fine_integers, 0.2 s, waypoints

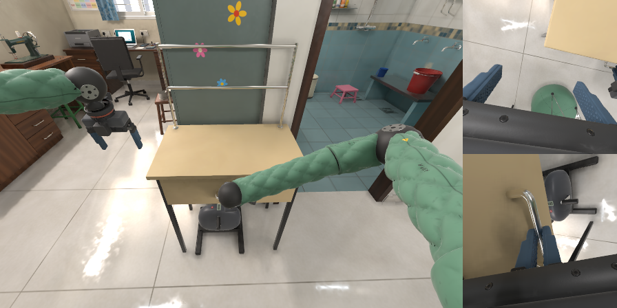R 665 8 687, 57 2 -82, -82 -3 -57, 10. L 648 370 991, 13 0 -99, 3 -100 1, 108. Base. Head 0 39. Camera 147 4 1366, 77 0 -64, 0 -100 0
66519,830,68736,-19077,18371,-5831,982,64815,36999,99106,31292,434,1997,10751,0,0,0,16,6804

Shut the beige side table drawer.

66587,801,68698,-18906,18412,-5845,2484,64829,36996,99103,31290,434,1995,10751,-5,-2,2,15,6799
